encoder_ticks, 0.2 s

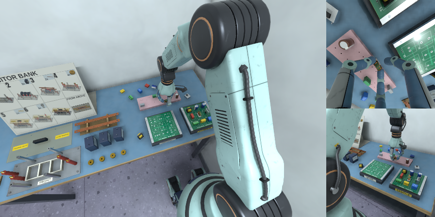R joints -5 32 101 0 43 -115, 469 45 862, -7 1 -100, -49 87 4, 25, tips 0 -22 147, 15 9 145, -19 11 147. Torso joints 255. Base. Camera 41 191 1489, 52 -15 -84, -28 -96 0
1994,2409,3192,2051,2535,742,25,0,-22,147,15,9,145,-19,11,147,255,0,0,2048

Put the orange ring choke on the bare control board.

1994,2372,3233,2094,2528,838,10,0,-18,145,16,9,145,-16,7,145,255,0,0,2048
